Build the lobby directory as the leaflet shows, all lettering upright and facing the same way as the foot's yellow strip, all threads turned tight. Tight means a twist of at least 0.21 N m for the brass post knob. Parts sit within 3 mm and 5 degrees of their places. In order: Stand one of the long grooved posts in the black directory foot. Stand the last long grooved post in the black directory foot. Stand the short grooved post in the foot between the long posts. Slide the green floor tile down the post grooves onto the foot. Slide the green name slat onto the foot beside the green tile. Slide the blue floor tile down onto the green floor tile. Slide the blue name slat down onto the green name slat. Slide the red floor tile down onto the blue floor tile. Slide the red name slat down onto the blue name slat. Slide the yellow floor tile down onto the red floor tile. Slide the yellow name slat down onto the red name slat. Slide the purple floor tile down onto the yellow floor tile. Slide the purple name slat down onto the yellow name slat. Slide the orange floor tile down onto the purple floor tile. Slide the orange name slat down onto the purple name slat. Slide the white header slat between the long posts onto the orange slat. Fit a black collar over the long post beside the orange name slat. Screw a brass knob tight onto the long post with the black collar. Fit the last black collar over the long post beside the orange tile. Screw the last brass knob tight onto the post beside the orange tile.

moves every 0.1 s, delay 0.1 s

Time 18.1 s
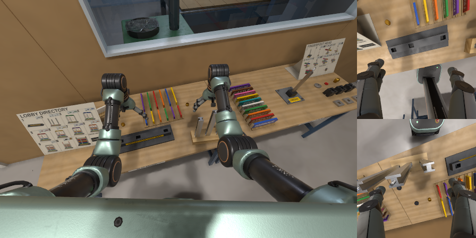C556 R540652369500600500400500502126t500425646i512574647m488574647e546606290 L439651353500600500600500498126t500575645i512426647m488426647e438619278

R500499499 L500499499
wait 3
R510489501500509500500t500506500i500494500m500494500 L500510487t500494500i500506500m500506500
R520480505500519500500t500512500i500488500m500488500 L500521475t500488500i500512500m500512500
R528474508500526500500 L499528466500500501500t500488500i500512500m500512500
R533472509500531500500t500510499i500490499m500490499 L499530461t500490500i500511500m500511500
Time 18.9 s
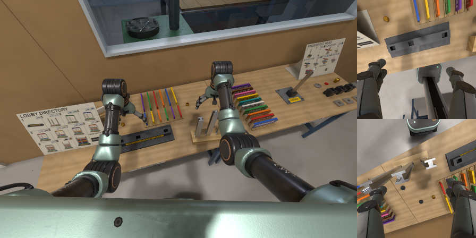C557 R544648370500600500401500516120t500431646i512568647m488568647e548605292 L439655348500600500600500498121t500570646i512432647m488432647e438622272

R539478509500533500500t500507500i500489500m500489500 L499530458t500493500i500511500m500511500
R543486508500533500500t500506500i500489500m500489500 L499528457500500501500t500495500i500511500m500511500
R547496506501533500500t500505500i500488500m500488500 L499525455t500495500i500511500m500511500
R550503505501533500500t500506500i500489500m500489500 L499523453500501501500t500494500i500511500m500511500
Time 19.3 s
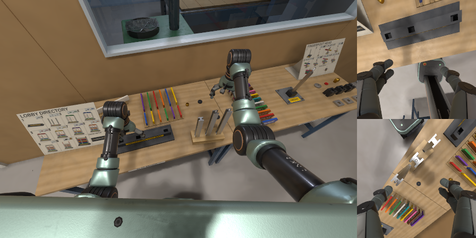C556 R560639375500600499420500560096t500441646i512554647m488554647e559600297 L439669331499600500600501498096t500559646i512446647m488446647e437628253

R551507502500533500500t500507500i500489500m500489500 L498520452t500493500i500511500m500511500
R550507499500533500500t500508500i500488500m500488500 L499516451t500492500i500511500m500511500
R548508495500533500500t500509500i500488500m500488500 L499512451t500491500i500512500m500512500
R545508493501532500500t500509500i500488500m500488500 L498510450500501500500t500491500i500505500m500505500
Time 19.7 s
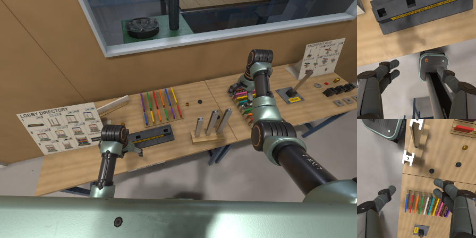C556 R582642376500600499460500592075t500449646i512542647m488542647e573597298 L438678310498600500600502497076t500551646i512458647m488458647e436629231

R539506493501527499500t500509500i500495500m500495500 L498506449t500491500i500505500m500505500
R532505493500522499500t500509500i500495500m500495500 L499503448500501501500t500491500i500503500m500503500
R517502496500513500500t500511500 L499499449t500494500i500501500m500501500
Rt500503499i500496499m500496499 L499495449t500493499i500508499m500508499
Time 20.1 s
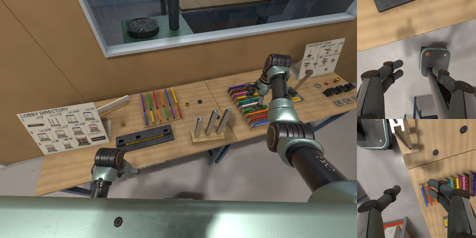C556 R600645374500600500501500600055t500459646i512532647m488532647e583596297 L437681289497600501600503496059t500541646i512465647m488465647e435624208

Rt500512498i500489498m500489498 L499491449499501500500t500497500i500501500m500501500
Rt500502500i500499500m500499500 L499488452t500493499i500506499m500506499
Rt500511498i500494499m500494499 L499488462t500498500i500498500m500498500
Rt500500501i500505501m500505501 L500490471t500499500
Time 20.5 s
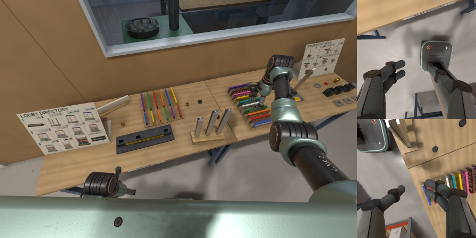C556 R601646374500600500505500600040t500468645i512526646m488526646e584596297 L437678270497600500600503495049t500536646i512469647m488469647e434611188

L500494484
hold
hold
Rt500499500
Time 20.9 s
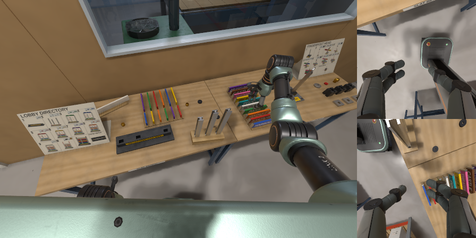C556 R601646374500600500504500600041t500470646i512529647m488529647e584596297 L437674260497600500600503495049t500534646i512468646m488468646e433605181

hold
hold
R500498497 L500500498
R500497497 L499500497
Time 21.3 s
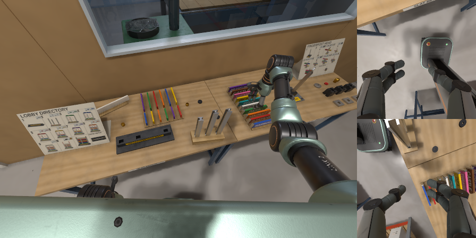C556 R601646374500600500504500600043t500469646i512529647m488529647e584596297 L437675260497600500600503495049t500534646i512468646m488468646e433605181

hold
hold
L500499499
R499495499e500497500 L500496499e501497500
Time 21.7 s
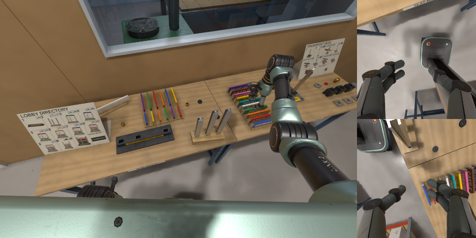C556 R601645374500600500504500600043t500469646i512529647m488529647e584596296 L437675259497600500600503495049t500534646i512468646m488468646e433605181

R499489498e500491500 L500490499e500490500
R499485498e500486500 L500486499e499486500
R500488499e500487500 L499488499e500488500
R500494499 L499495499500501500500
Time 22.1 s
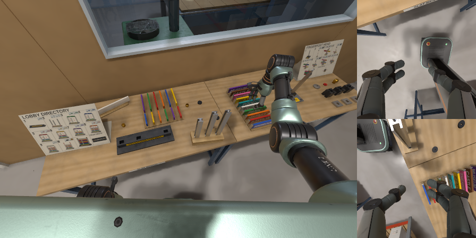C556 R601645373500600500504500600043t500469646i512529647m488529647e584596296 L437674259497600500600503495049t500534646i512468646m488468646e433605180

hold
hold
hold
hold
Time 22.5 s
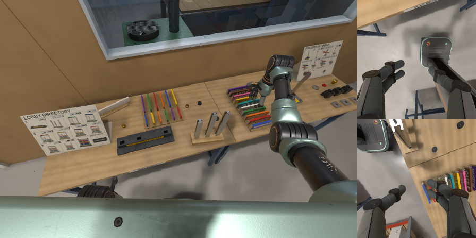C556 R601645374500600500504500600043t500469646i512529647m488529647e584596296 L437675259497600500600503494049t500534646i512468646m488468646e433605181

B498500502
B489502512
B475505528
B461507542
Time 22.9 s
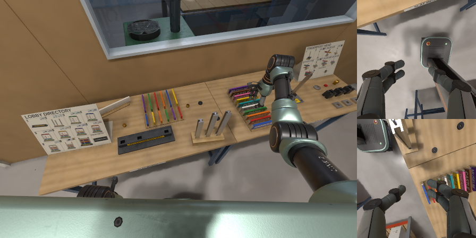C557 R601646373500600500504500600043t500469646i512529647m488529647e583596295 L437675259497600499600503494049t500534646i512468646m488468646e432605179

B455508548
B457508546
L499499498 B469506533
B483503518
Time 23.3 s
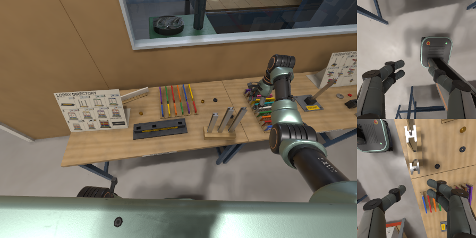C556 R602644373500600500504500600043t500469646i512529647m488529647e585597297 L437675259497600500600503494049t500534646i512468646m488468646e434604182

R505507509
hold
hold
hold
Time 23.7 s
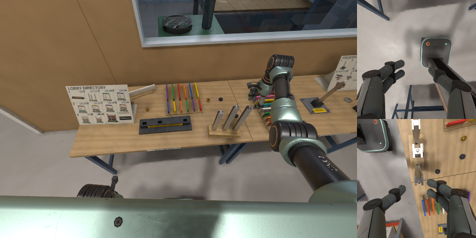C556 R601645375500600500504500600043t500469646i512529647m488529647e584596299 L437675261497600500600503494049t500534646i512468646m488468646e433605183

hold
hold
hold
hold
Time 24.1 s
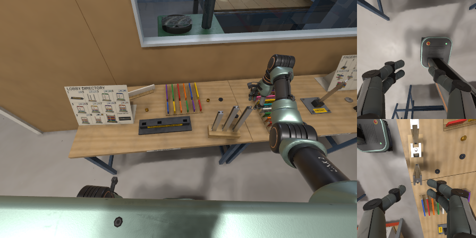C556 R601645373500600500504500600043t500469646i512529647m488529647e584596296 L437675259497600500600503494049t500534646i512468646m488468646e433604180

hold
R500510502
R500519500t500504500i500496500m500496500
R500524498t500507498i500495499m500495499
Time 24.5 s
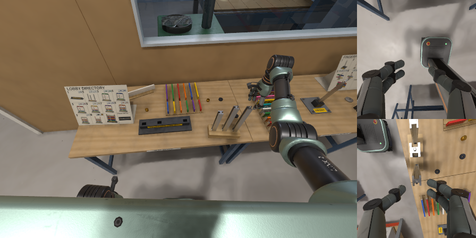C556 R601647374500600500504500600043t500469646i512529647m488529647e583596296 L437675259497600500600503494049t500534646i512468646m488468646e433605180

R499526498t500503500i500497500m500497500
R499522498t500508498i500494499m500494499
R499515499t500515496i500488497m500488497
R500507500t500499500i500500501m500500501
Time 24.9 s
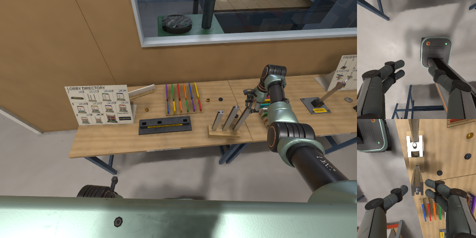C556 R601658374500600500504500600034t500474645i512525646m488525646e583596297 L437675259497600500600503494049t500534646i512468646m488468646e433605181

Rt500495502i500503501m500503501
Rt500491503i500507502m500506502
Ri500503500
Rt500504500i500495500m500496500
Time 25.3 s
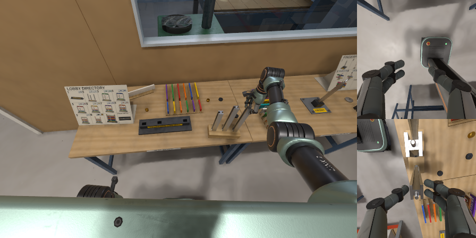C556 R601660374500600500504500600030t500476645i512523647m488523647e582596297 L437675259497600500600503494049t500534646i512468646m488468646e433605181

Rt500513500i500488500m500487500
R499499499i500488500
Rt500504499i500497499m500497499
R499499498t500509495i500494496m500493496
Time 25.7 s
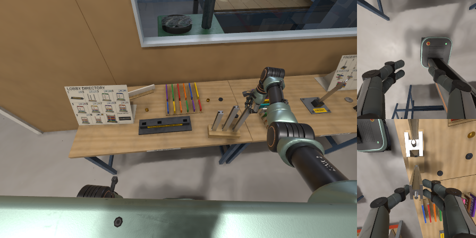C556 R601660374500600500504500600020t500481646i512518647m488518648e582596297 L437675259497600500600503494049t500534646i512468646m488468646e433605181

Rt500519490i500487493m500486493
Rt500524488i500483493m500482492
Rt500522489
Rt500523489i500482493m500481493
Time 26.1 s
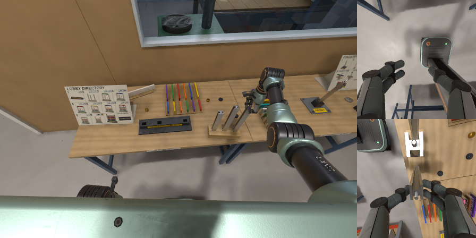C556 R601660374500600500504500600018t500482644i512518646m488517646e582597296 L437675259497600500600503494049t500534646i512468646m488468646e433605180

hold
R499496499
R499492499
R500486499
R500481498
R499477498
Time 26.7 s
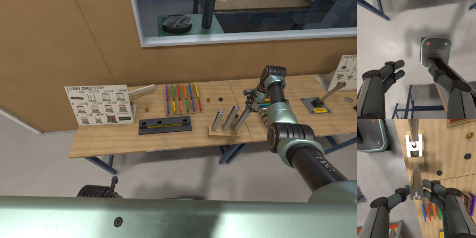C556 R601657374500600500504500600018t500482644i512518646m488517646e583597296 L437675259497600500600503494049t500534646i512468646m488468646e433605180

R499475498
R499475499500501500500
R499472499501505500500
R498467498503510500500
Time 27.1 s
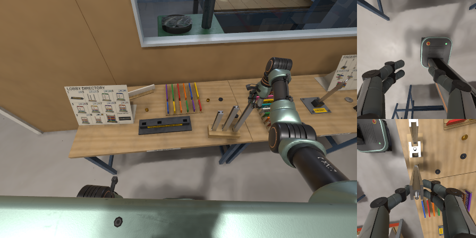C556 R601647374500600500506500600018t500482644i512518646m488517646e583596296 L437675259497600500600503494049t500534646i512468646m488468646e433605180

R496464497506519500500
R495462496508527501500
R494463496508530501500
R494463496508530501500
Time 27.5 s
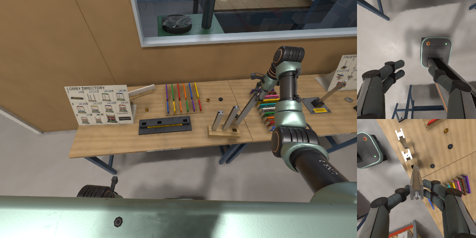C556 R600632373501599510537490592018t500482644i512518646m488517646e586599293 L437675259497600500600503494049t500534646i512468646m488468646e433605180

R495468497507526501500
R496474498506521501500
R497485498504512500500
R499494499501503500500
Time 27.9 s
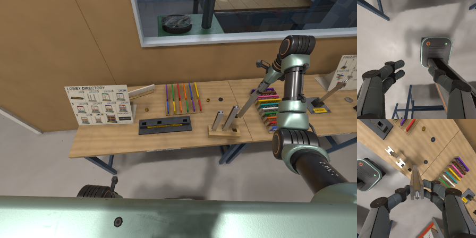C556 R598620373505598518566483574018t500483644i512518646m488517646e586600292 L437675259497600500600503494049t500534646i512468646m488468646e433605181

hold
hold
R499498498
B500501506
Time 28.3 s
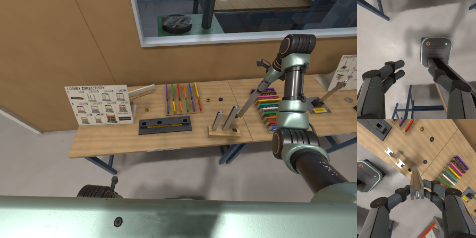C556 R598619373505598519568483572018t500483644i512518646m488518646e586599292 L437675259497600500600503494049t500534646i512468646m488468646e433605180

B499502515
B499504526
B499505536
B500506546
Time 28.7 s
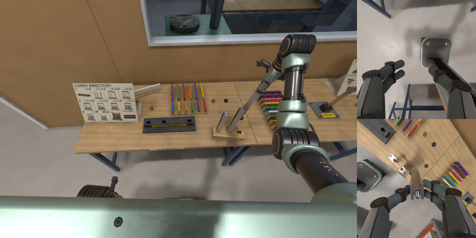C556 R598620373505598519568483572018t500483644i512518646m488518646e587599291 L437674259497600500600503494049t500534646i512468646m488468646e432605182

B499507554
B499509563
B498510569
B498510572
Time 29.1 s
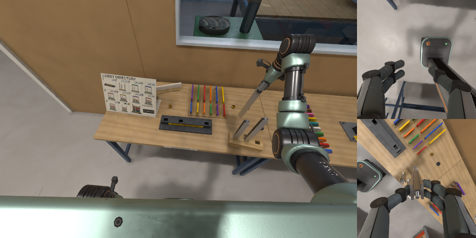C556 R598620373505598518568483572018t500483644i512518646m488518646e588599290 L437675259497600500600503494049t500534646i512468646m488468646e432605182

Rt500522490i500481493m500480492 B498510575
B499510577
R500498498501500500500 B499510578
B498510576
